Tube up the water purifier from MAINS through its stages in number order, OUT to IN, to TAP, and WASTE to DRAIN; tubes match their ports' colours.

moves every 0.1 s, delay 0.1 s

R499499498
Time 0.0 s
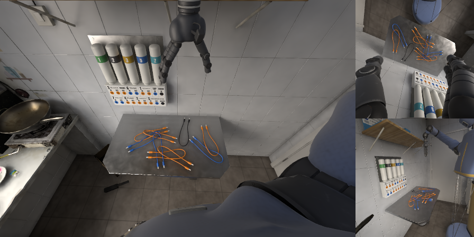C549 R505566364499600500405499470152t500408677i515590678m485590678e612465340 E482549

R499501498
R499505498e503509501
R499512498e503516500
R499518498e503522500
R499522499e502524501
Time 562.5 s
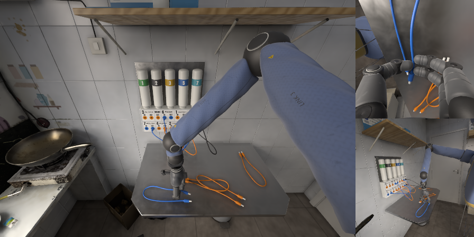C531 R500683357508600498523500597000t500485659i515507660m485508661e562512355 E507531

hold
hold
hold
R500500499
hold
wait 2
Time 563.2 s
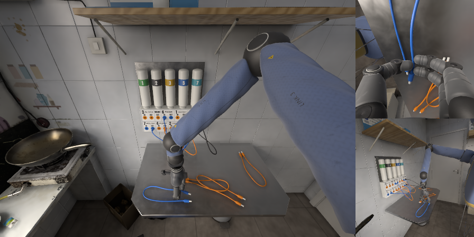C531 R500684357508600498523500597000t500485659i515507660m485508661e562512355 E507531

R498482501
R495465503500502500500
R483456507500510499500e498472489
R469458510500520499500t500504498m500497498e490480492
R465466511501530499500e491492497
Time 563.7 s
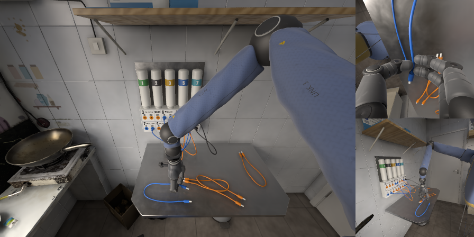C531 R495670359508600497533500595000t500485659i515508660m485508661e562504352 E507531

R470476509501536499500i500497499m500496498e497503501
R475482508501538499500e499507503
R476484507500538499500i500497498
R476484507500539499500t500505498i500496498
R476484506501538499500t500505497
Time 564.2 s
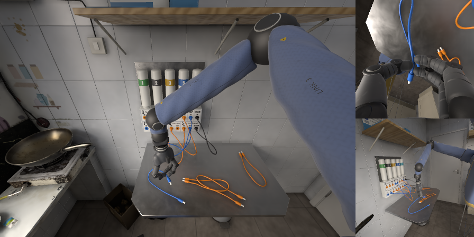C531 R481658364506600493584498554000t500485659i515507661m485508661e560503351 E507531

R476484506501538499500i500497498
R475484506500538499500
R476484507500539500500i500496498m500496498
R477484507500538500500e500511504
R477485508500538499500t500504498
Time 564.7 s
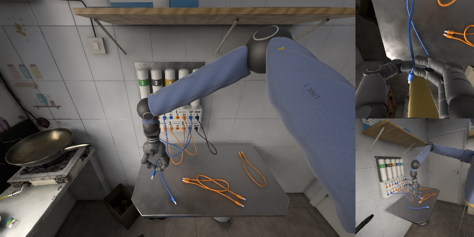C531 R467649368501599489597497478000t500486659i515507661m485508661e561510354 E507531

R476485509500538499500
R477485511500538499500
R478486513500538500500
R480487515500539500500
R482488518500539500500
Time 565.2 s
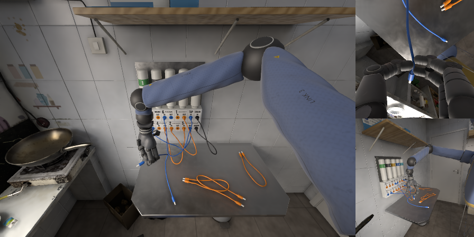C531 R457642374495599490565495424000t500486659i515507661m485508661e560515356 E507531

R483489519500538500500e497512504
R484490521500538500500
R485491522500538500500
R486492523500539501500
R487492524500539501500
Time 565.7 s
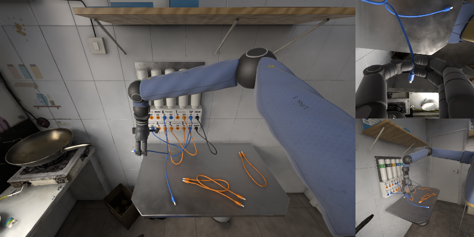C531 R449637386489599494499494400000t500486659i515507661m485508661e559522358 E507531

R488492524500538501500
R489493524500538500500e490504501
R490494524501539500500e487493498
R491495525501538501500e488496499
R492495526501538501500
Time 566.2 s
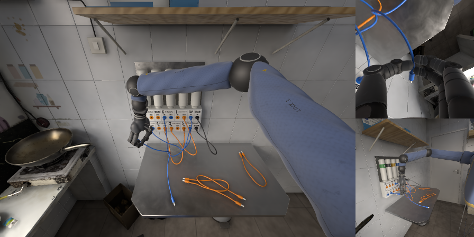C531 R443634399487599502434493426000t500486659i515507661m485508661e555526359 E507531

R495499530501539501500e487509502
R496503533501537501500e481503500
R497508540501531501500e478506500
R497514545501523501500e475516502
R497517538501512500500
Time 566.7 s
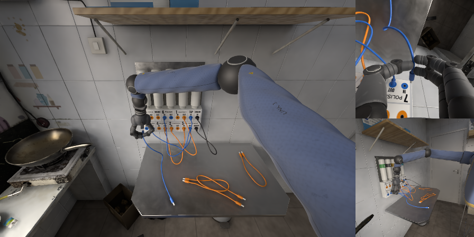C531 R441636418489599510402491480000t500486659i515507661m485508661e546528359 E507531

R497517527501504500500
R496512516
R498507510
R499502504
R500500500501500500500i500497498
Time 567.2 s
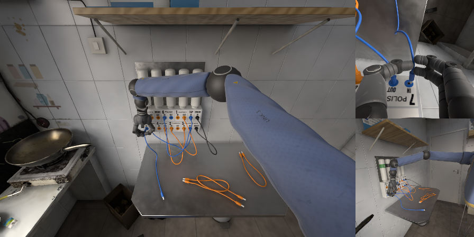C531 R440644430490599511401491487000t500486659i515507661m485508661e538535360 E507531

R500499499t500503498m500497498
hold
hold
hold
hold
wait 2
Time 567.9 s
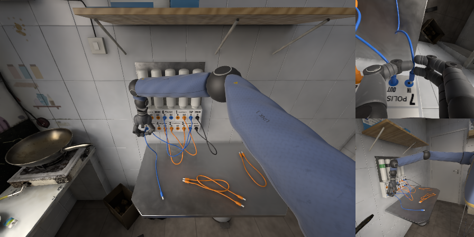C531 R440644430490599511401491487000t500485659i515507661m485508661e538535360 E507531

hold
hold
hold
hold
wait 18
Ri500498499
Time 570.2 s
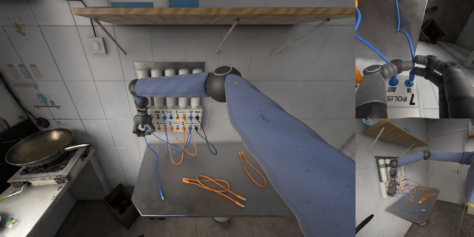C531 R440644430490599511401491487000t500485659i515507661m485508661e538535360 E507531

R500499499500501500500
R499501502500503500500
R499502504500504501500
R499503505499505501500
R501502504499504500500
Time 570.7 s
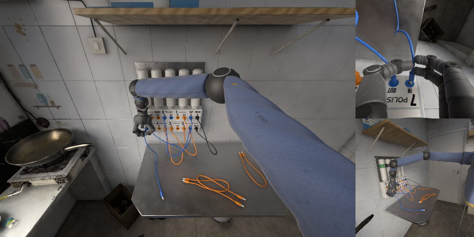C531 R440645432489599512401490491000t500485659i515508661m485508661e537536360 E507531

R500501501500502500500
hold
hold
hold
hold
R500498500
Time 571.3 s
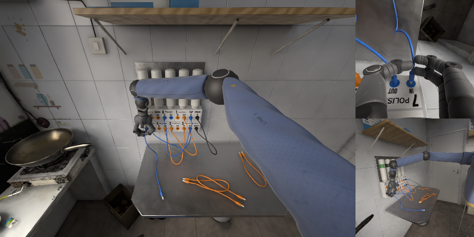C531 R440645433490599511401490494000t500485659i515508661m485508661e536538360 E507531

hold
R500499500
R500500500
R499500501
R499500501
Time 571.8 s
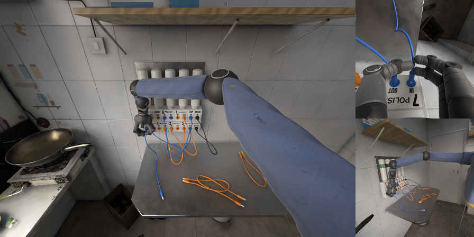C531 R440646433490599511401490494000t500485659i515508661m485508661e536538360 E507531

R499500501
R500500501
R500499502
hold
R500498502i500497498
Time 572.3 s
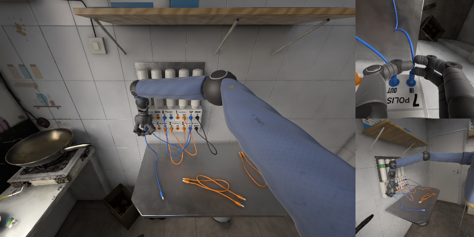C531 R440646435490599511401490494000t500485659i515508661m485507661e535539360 E507531

R500498502t500504498
hold
Ri500496498m500496498
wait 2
R500500502
R500502503
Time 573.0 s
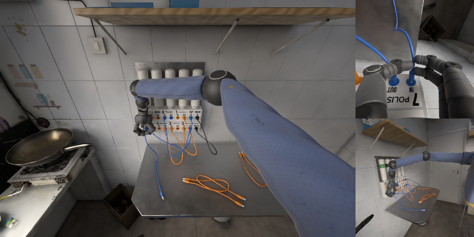C531 R440646435490599511401490494000t500485659i515507661m485507660e534539360 E507531

R500499504
R500496505
R500497505
R501500505
R501500505t500504498
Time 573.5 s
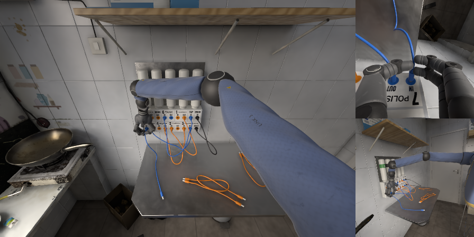C531 R440647437490599511401490494000t500486659i515507661m485507660e533540360 E507531

R501498506i500497498m500497499
R501498504t500502498i500500498m500500499
R502498502501500499500t500499499i500505499m500505500
R503499501505496495500t500497500i500508499m500509500
R503499499509491491500t500497500m500509500
